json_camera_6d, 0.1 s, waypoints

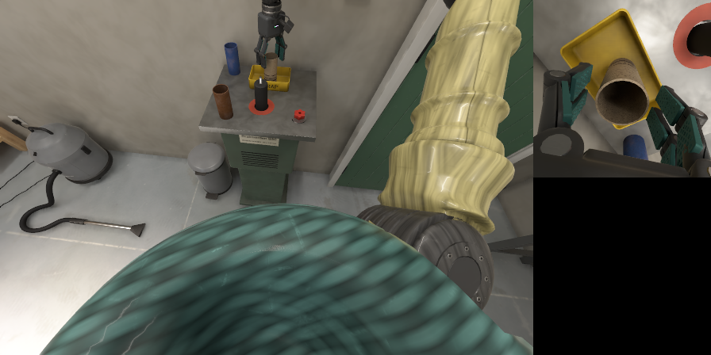R 16 -470 757, 0 50 87, -80 52 -30, 78. Base. Head -23 60. Camera 1411, 0 -50 -87
{"arm": {"position": [0.016, -0.470, 0.757], "rotation": [0.596, 0.698, -0.397, -0.803, 0.517, -0.296], "gripper": 0.078}, "base": [0.000, 0.000, 0.000], "head": [-0.401, 1.050]}

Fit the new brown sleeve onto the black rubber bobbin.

{"arm": {"position": [0.014, -0.483, 0.726], "rotation": [0.586, 0.708, -0.394, -0.810, 0.509, -0.291], "gripper": 0.078}, "base": [0.000, 0.000, 0.000], "head": [-0.401, 1.048]}
